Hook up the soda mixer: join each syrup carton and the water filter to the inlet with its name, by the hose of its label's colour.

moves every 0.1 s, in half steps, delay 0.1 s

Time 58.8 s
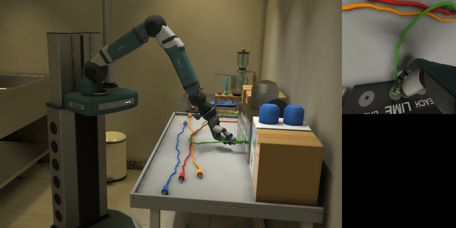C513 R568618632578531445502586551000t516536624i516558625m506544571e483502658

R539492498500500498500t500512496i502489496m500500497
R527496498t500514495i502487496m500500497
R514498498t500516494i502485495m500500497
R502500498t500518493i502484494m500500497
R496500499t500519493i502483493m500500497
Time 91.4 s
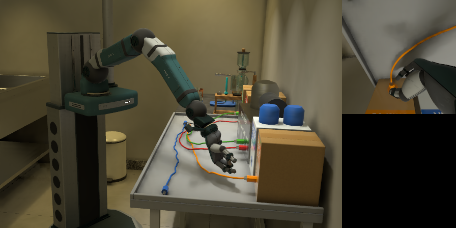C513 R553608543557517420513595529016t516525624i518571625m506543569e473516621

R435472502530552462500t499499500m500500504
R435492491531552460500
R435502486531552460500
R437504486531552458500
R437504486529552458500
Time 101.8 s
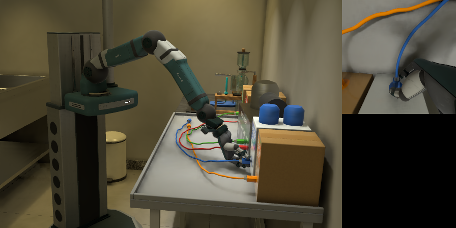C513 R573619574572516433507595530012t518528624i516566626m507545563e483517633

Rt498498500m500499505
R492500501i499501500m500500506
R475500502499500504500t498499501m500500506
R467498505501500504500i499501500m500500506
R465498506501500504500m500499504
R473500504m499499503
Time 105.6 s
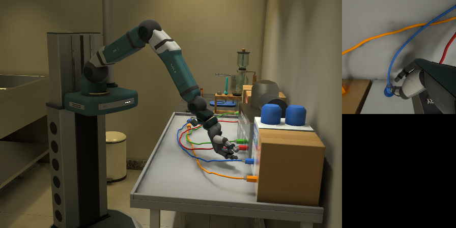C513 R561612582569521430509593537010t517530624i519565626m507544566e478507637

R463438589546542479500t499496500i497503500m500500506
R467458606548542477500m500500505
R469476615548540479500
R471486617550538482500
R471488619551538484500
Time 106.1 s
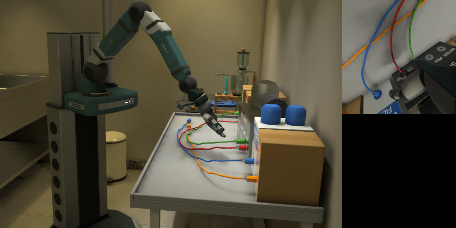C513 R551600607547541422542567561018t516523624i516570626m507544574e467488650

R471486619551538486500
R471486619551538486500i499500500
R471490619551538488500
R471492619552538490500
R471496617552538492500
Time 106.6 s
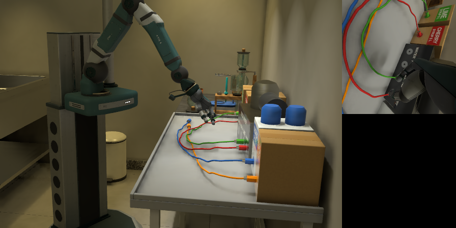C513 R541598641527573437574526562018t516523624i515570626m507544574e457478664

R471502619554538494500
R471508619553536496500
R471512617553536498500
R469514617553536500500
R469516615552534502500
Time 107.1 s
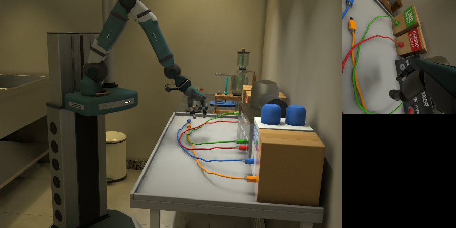C513 R533601669515593467591501542018t516523624i515570626m507544574e453476671

R469518617552534504500
R469520615550534506500
R470524609547532508500
R470528600543528509500
R474536583535522510500
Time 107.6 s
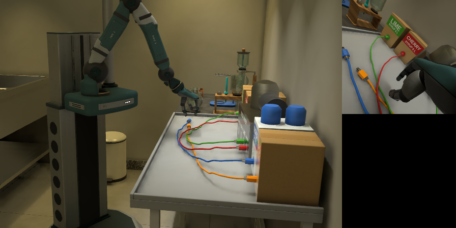C513 R525606699506599508599493511018t516523624i515570626m507544574e454477679

R482542564527518508500
R486542546519512505500
R488536535514508504500
R493522519508504501500
R497508508504502501500
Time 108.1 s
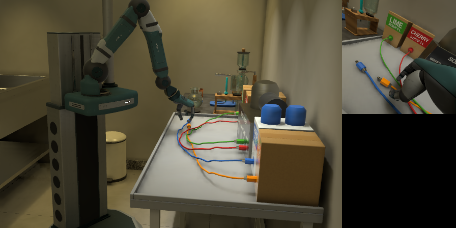C513 R520617714502596527600499497018t516523624i515570626m507544574e463484688

hold
hold
R510512512502500500500
R521526524504502501500
R524536526506502501500
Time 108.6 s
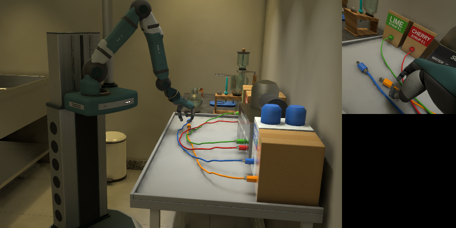C513 R521618716502596529600499496018t516523624i515570626m507544574e465485689

R519538523
R509536518502500500500
R504530513
R501518508
hold
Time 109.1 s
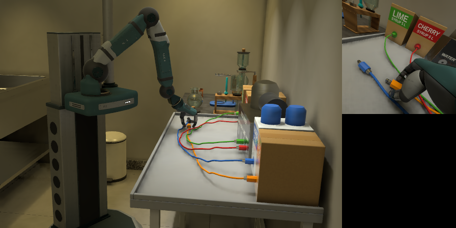C513 R525628721501595532600500496018t516523624i515570626m507544574e473493693

R498500500500500500500t499500500
Ri500500499
hold
hold
Rt500505500i500496500
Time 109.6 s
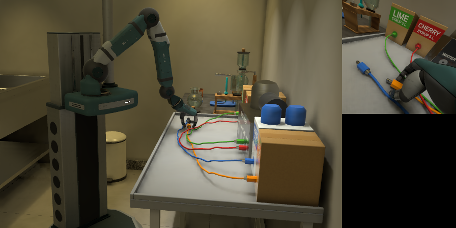C513 R525628721501595532600500496018t515524624i515570625m507544574e473494694

Ri500497500
Rt500505500i500496500
Rt500505500i500496500
hold
Rt499504500i500496500
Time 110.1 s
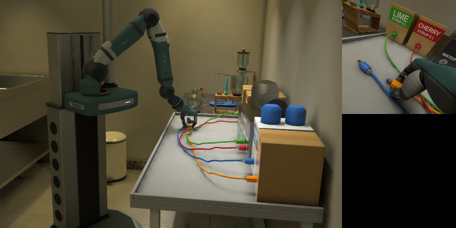C513 R525628721501595532600500496009t516530625i515565625m507544574e473494694

Rt499500500i500501500
Rt500504499i501496499
Rt500509497i501492498m500500497
Rt501512496i502489497
R502502500504504499500i501490497m500500497
R504502499511510498500t500507498i501492498m500500497
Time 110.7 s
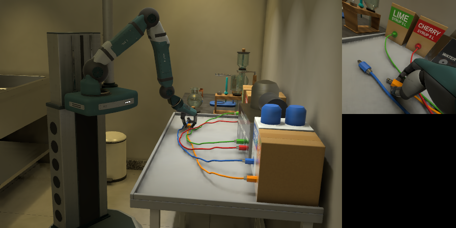C513 R525628721501595532600500496006t516533624i516563625m507544572e473494694

R507502495519520497500t500504499i500495499m500500497
R511502494525526496500m500500497
R513504494531530495500t500506499i501494499m500500497
R513504494534530491500i501494498m500500497
R513506494534528489500t501505499i501495499m500500497
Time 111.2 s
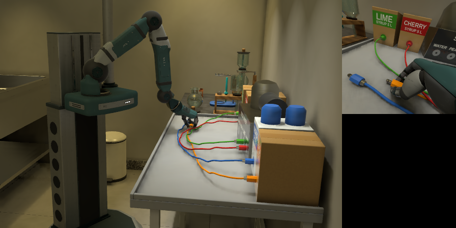C513 R528628721516584552596499472007t515532624i515563625m507544567e478499694

R515506494534526487500t501507498i501494498
R513506494530522489500t501508498i501493498m500501498
R511504496524516490500t500509498i501491498
R507504497515510492500t500511497i501490497
R502502498507504497500t500512497i501489497m500500499
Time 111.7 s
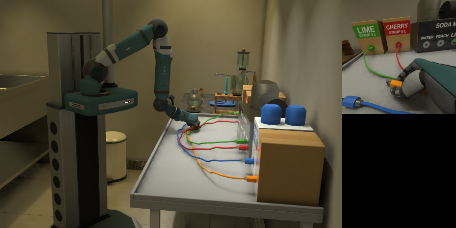C513 R531628720532568566590500456007t516532624i516563625m507545564e483506694

hold
hold
Ri502489497
R502490500t502521493i503481493m500500501
R502468498502502502500t504532486i506470486
R508448485505508509500t504532486
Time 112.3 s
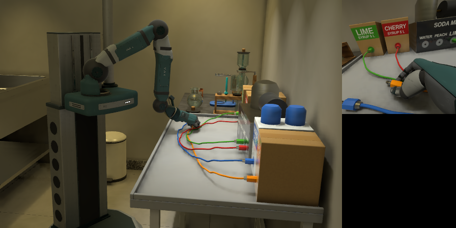C513 R532627720533567567589500455006t515533624i515562625m507545563e482504694

R519436460508518515500t502525491i504477491m500500499
R530436438511528520500t502517495i503484495m500501498
R536440425515532523500t502518494i503482494
R538448417515536523500t502523492i504478492
R539456411515538523500t503526490i505474490m500499500
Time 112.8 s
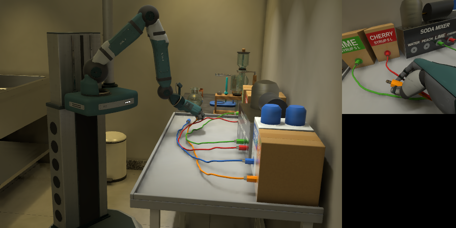C513 R538612709536566566578517440006t515533624i515563625m507546562e472490685

R538468405515538523500t503529487i505471487
R536480401515540523500t504533485i506468485
R535494398515540523500t504536483i507466483
R531506396515540521500
R529516395515540521500
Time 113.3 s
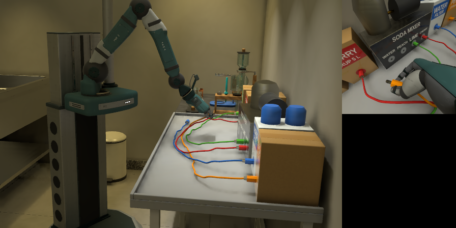C513 R548605684545565561547541422005t515534624i516562625m507545562e466484673

R527522395515540519500
R526526399514538516500
R529526405514536516500
R536528425512528514500
R542530452509518509500
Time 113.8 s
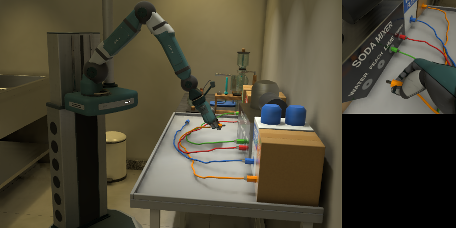C513 R556610658554566552509557418005t515534624i515562625m507545562e472489663

R543530474505512507500
R540526488503506505500
R527518494502502502500
R512508498
Rt503529487i505471487
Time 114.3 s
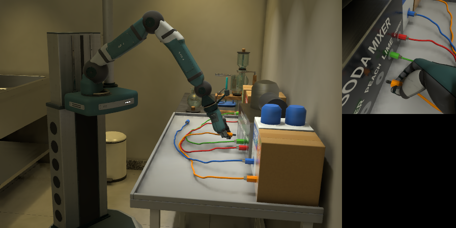C513 R567618652555567550497561421005t515534624i515562625m507545562e480499660

Rt502522492i504478492m500501499
Rt502517494i503483494
Ri501482494
R500500500500502500500m500500501
R508500501504510499500
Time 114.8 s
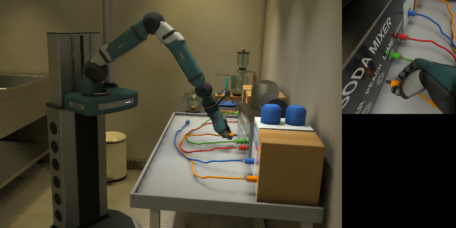C513 R567618652555567550497561421006t515533624i516563626m507546561e480499660

R518502503509518497500
R520502501507514497500
R516500499
R514498498
R514500500
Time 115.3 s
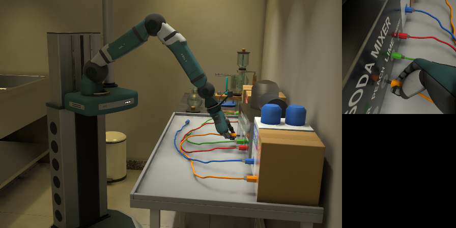C513 R571618652561564547491565425006t515533624i515563626m507546562e482500660

hold
hold
hold
hold
R510498500500500500500
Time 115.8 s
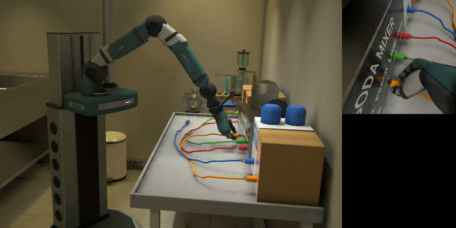C513 R573618652561564547491565425006t515533624i515563626m507546562e483501660

R518496501
R522496502t503519494i504480493
R524496502t504522492i504476491
R518498501t504525490i505473489
Rt506528488i506469486
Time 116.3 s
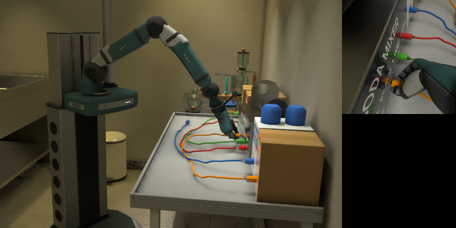C513 R576618652560564548490565425005t513534624i515564626m507546562e484503660

R506498499t507531486i507466484
R498498500t508534484i507464482
R498498500
hold
hold
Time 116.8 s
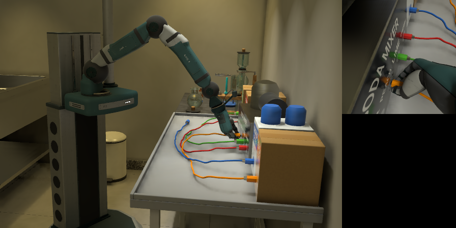C513 R575618652561564548491565425005t514534624i515563626m507546562e484503660

Rt503518494i503480493
Rt500499500i500499500
Rt500498500i500502500
Rt500496500i500504500
Rt501493500i500505500m500500502
Rt501493500i500504499m500498507
Rt501496500i500501499m500498507
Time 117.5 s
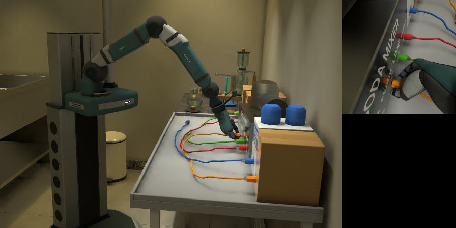C513 R575617652561563548491565425015t514527624i515569626m507545565e483503660

Ri500499500m499498508
R490502500498498498500m499500505
R476502500497498493500m500500502
R468502499497498491500m500500502
R468500499497498493500m500500502
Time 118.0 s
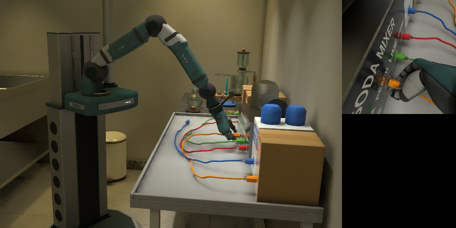C513 R571618652563562547494564423015t514526624i515569626m506543572e482500660

R476500500497498495500
hold
R498500500
R500500500500500500500
hold
Rt501505500i500493499
hold
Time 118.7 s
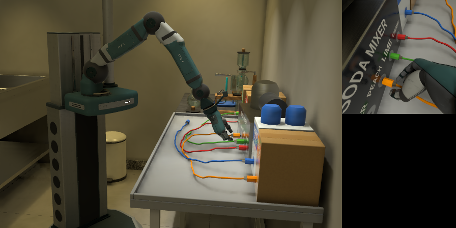C513 R568618651564561547497563423015t514526624i515569626m506543574e481499660

Ri500494500
Rt500504500i500495500
Rt500504500i501495500
Rt500504500i501494500
Rt500504500i501496500
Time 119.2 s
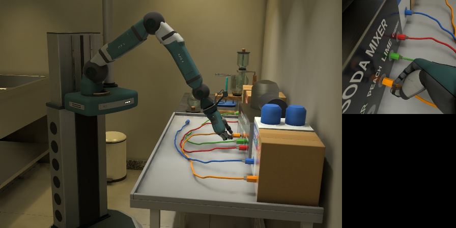C513 R568618651564561547497563423004t515532624i516560626m506543574e481499660

Rt500504500i500501500
Rt500503499i500495498
Rt501510496i502487495m500500498
Rt502516493i504480492m500500497
Rt502518493i504480492m500500497
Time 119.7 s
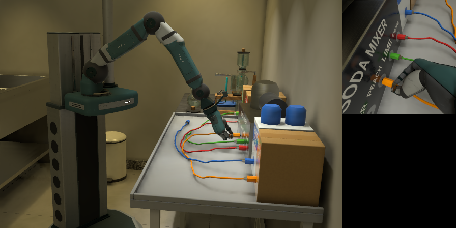C513 R568618651564561547497563423000t515535624i516557625m506543573e481499660

R514496500m500500497
R540490504m500500497
R552486504m500500497
R544492505i495482492m500500497
R534494505t502517494i495484493m500500497
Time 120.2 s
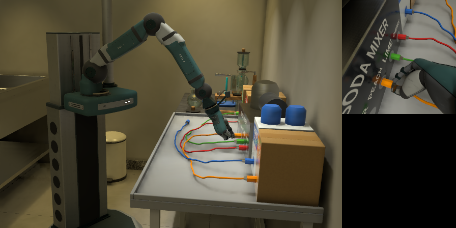C513 R569618651562562547494564423000t514534624i523554625m506543568e482500660

R517498509t503512497i497489496m500500497
R500502510t505512496i502487495m500501498
R497504508t505513496
R495504507t505514495i503485494m500501499
R495502505t504515495i503484494
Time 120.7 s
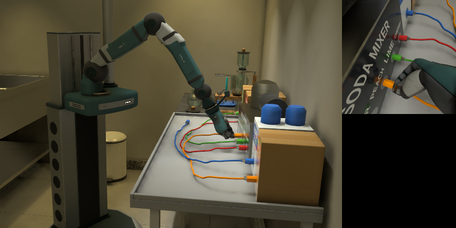C513 R570617651564561547497563423000t513536624i516556625m506544565e481499660

Rt504516494i503483493m500500499
hold
Rt503518494i502482492m500500499
Rt501509498i501490497
Rt500499500i501500500m500500501
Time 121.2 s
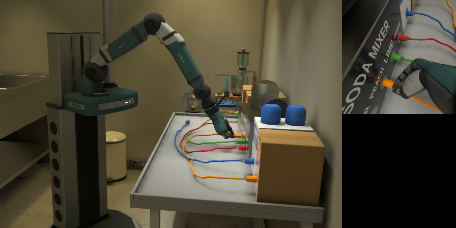C513 R570617651564561547497563423000t513536624i516555625m506545564e481499660

R488494498t500497500i501502500m500500501
R474480486500504500500t500496500i500504500
R459454479498502498500t500490500i499512500m500500502
R444430483492496497500t501491500i499512500
R440428511487484492500t501493500i499509500m500498505
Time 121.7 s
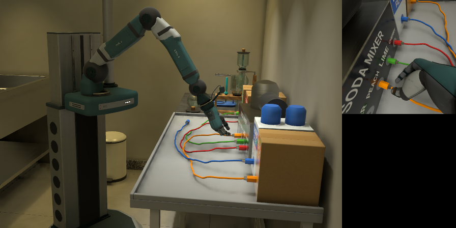C513 R562608648565561546498561421013t514527624i516566625m506545566e473491659

R440446557484470489500t501497500m500498505
R445466590482460489500m500500506
R451480605482456489500m500500502
R454488612482454489500m500500502
R455492616482454489500m500500502
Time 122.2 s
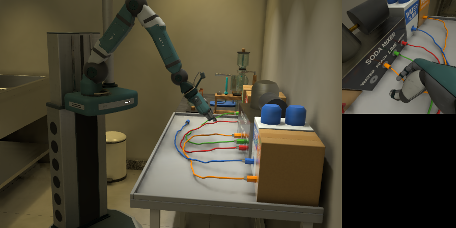C513 R548600666555563555528548417017t514524624i515570625m506543572e462481666

R455496616482454487500
R453500616482452485500
R453506618482452485500
R455512618482452483500
R455520618482452483500
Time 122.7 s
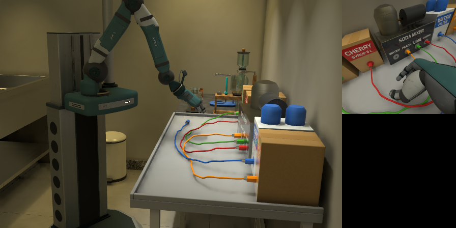C513 R535600696538568563567527431017t514524624i515570625m506543574e457478676

R453524618483452481500
R453528614485454481500
R457532606487456482500
R463538593488464484500
R470544574494472489500
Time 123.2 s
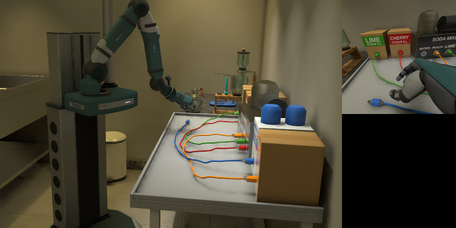C513 R522607724523573565592505462017t514524624i515570625m506543574e462483689

R477544557495480493500
R483540544497484493500
R487530528499490496500
R494514513
hold
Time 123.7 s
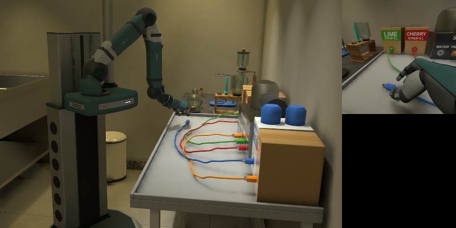C513 R517617735518574565597498476017t514524624i515570625m506543574e470493700

hold
R500500500
R507508505
R520520513502500500500
R527532521
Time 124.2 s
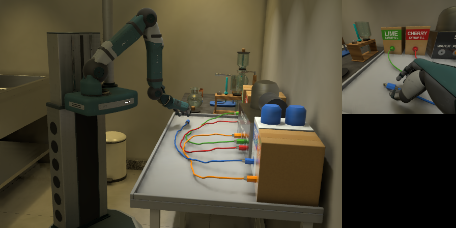C513 R519619737517574565597498476017t514524624i515570625m506543574e472495702

R527538521
R518538517
R510534514500498500500
R505524509
hold
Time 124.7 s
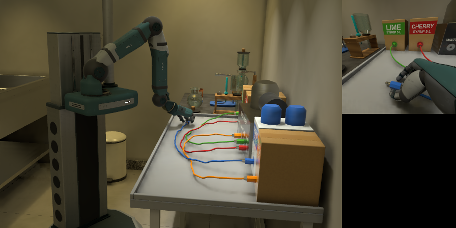C513 R523627741516573566597499477017t514524624i515570625m506543574e477503705

R498502500
Rt500499501
hold
Rt500503501i500495500
R500502498t499505500
Rt499506500i500495500
Rt499506500i500495500
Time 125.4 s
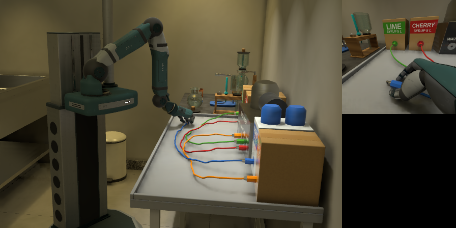C513 R523628741516573566597499477013t516526625i516566626m506543574e477505706

Rt498505500i500495500
Rt498506500i500494500
Rt500513496i502488496m500500499
Rt501526489i504476489m500500497
Rt503536482i507467482
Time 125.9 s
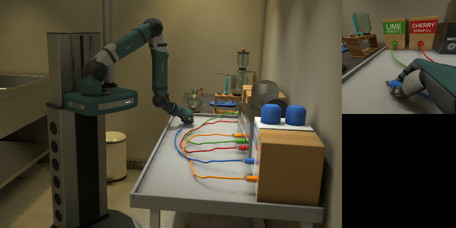C513 R523628741516573566597499477006t517531625i515562626m507543573e477505706

Rm500500497
R500486498502502502500t501529488i505473488m500500497
R501464496503504505500t500521492i504479492m500500497
R511444482509514509500t500516495i503484495m500500497
R528434454516528517500m500500497
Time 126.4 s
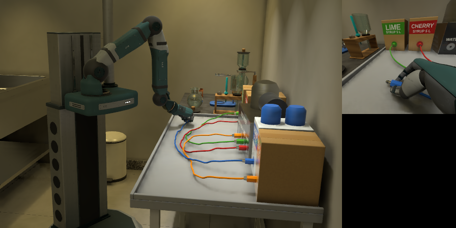C513 R523625741516573567597500476005t517532624i516562625m507544569e475501705

R541434432519538523500m500500497
R547440422521544524500t501519493i502481493m500500497
R548448417522546524500t502523492i503478492m500500497
R549458413523546522500t502526490i504475489m500501498
R547472410521546520500t503529488i505472487
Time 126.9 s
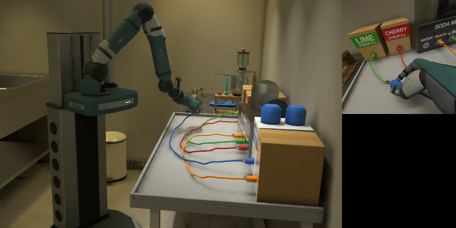C513 R535607722529564572578528444005t516532624i517562626m507544564e465485688

R545484408521548520500t503532486i505469485m500501499
R542496403521548520500t504535483i507467483
R540508401521548518500
R538518401522550516500
R539524399522550516500i507466483
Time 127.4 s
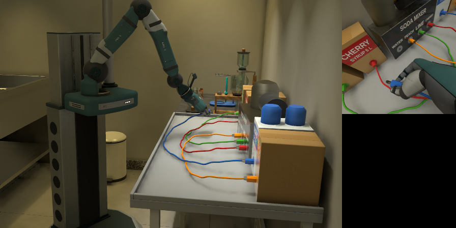C513 R546605701547556568545551427005t516533624i515562625m507545563e466484680

R541528399522548516500
R542530403520548513500
R543532420518540511500
R547532447513530508500
R548530469509520506500
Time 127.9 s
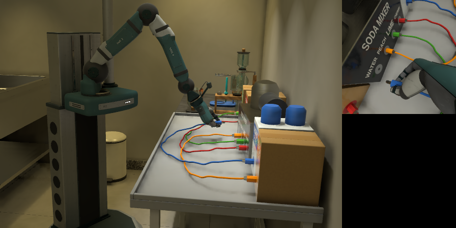C513 R559613675568551553503570428005t516533624i515562625m507545563e476493671

R545528485507512505500
R532520493504506503500t503531486i506469485
Rt502524490i504475489m500501499
R502500498t501517494i503482493
R498500498500500500500t501516495i499483494
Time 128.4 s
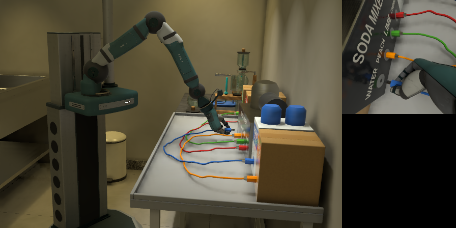C513 R568618673570551549495573432005t515533624i523562626m507545562e481498670

Rt505516495i495483493
R500500500t506517495m500499501
Ri503484494
hold
R504500501505506509500
